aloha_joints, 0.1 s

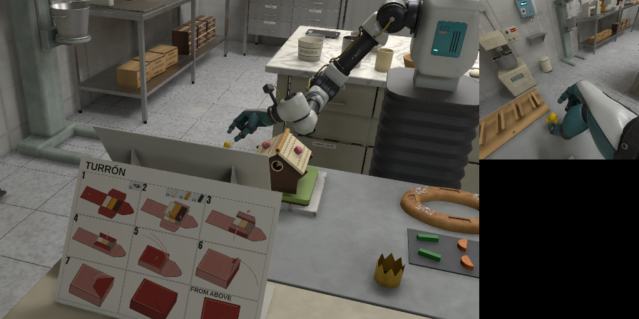R joints 0 35 91 -22 -97 155, 356 -609 83, 46 -58 -67, -79 -62 -1, 29, tips 15 16 124, 15 78 126, 7 44 74, -10 41 66, -22 39 59. Torso joints 429. Base. Camera 1727 -213 730, -86 -23 -46, -29 96 5
[-0.002, 0.620, 1.596, -0.383, -1.696, 2.714, 0.30, 0.015, 0.016, 0.124, 0.015, 0.078, 0.126, 0.007, 0.044, 0.074, -0.010, 0.041, 0.066, -0.022, 0.039, 0.059, 0.429, 0.000, 0.000, 0.000]

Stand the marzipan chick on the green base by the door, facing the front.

[0.006, 0.613, 1.572, -0.390, -1.678, 2.716, 0.30, 0.015, 0.017, 0.124, 0.015, 0.078, 0.126, 0.007, 0.044, 0.074, -0.010, 0.041, 0.066, -0.022, 0.039, 0.059, 0.429, 0.000, 0.000, 0.000]
